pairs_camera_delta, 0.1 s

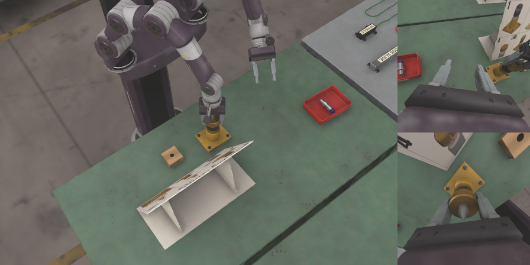R 54 -47 1519, 5 53 84, -100 0 6, 58. L 254 -205 1496, 15 98 12, -99 15 -4, 56. Base. Camera 1379, -5 -54 -84

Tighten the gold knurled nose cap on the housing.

R: position x=+0 y=+0 z=+0 rotation rx=+1.0 ry=+14.8 rz=+24.3 grip=-10 | L: position x=+0 y=+0 z=+0
